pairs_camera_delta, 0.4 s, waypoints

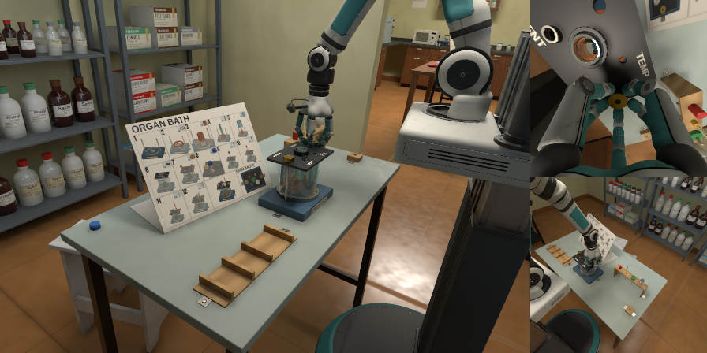R 154 -111 1119, -4 90 43, 39 -38 84, 30, tips 0 -23 146, 21 -6 146, 13 19 145, -14 18 145, -22 -8 145. Base. Camera 552, 5 -90 -43

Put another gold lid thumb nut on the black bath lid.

position x=+0 y=+0 z=+0 rotation rx=+2.3 ry=-44.5 rz=-21.2 grip=-1 thumb thumb_x=+0 thumb_y=+0 thumb_z=+0 index index_x=-1 index_y=+0 index_z=+0 middle middle_x=+0 middle_y=+0 middle_z=+0 ring ring_x=+0 ring_y=+0 ring_z=+0 little little_x=+1 little_y=+0 little_z=+0 | base forward=+0 left=+0 turn_left=+0.0
